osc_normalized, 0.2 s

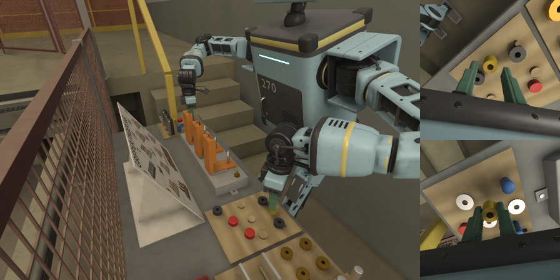R 357 -330 51, 0 1 -100, 17 99 1, 23. L 322 315 47, -1 1 -100, 79 61 0, 39. Base. Camera 660 674 546, -32 -79 -52, -92 39 -4

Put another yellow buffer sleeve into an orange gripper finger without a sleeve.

[-0.001, 0.093, 0.255, 0.000, -0.002, 0.015, 1.00, -0.003, 0.001, -0.101, 0.001, 0.002, 0.053, 0.29, 0.000, 0.000, 0.000]
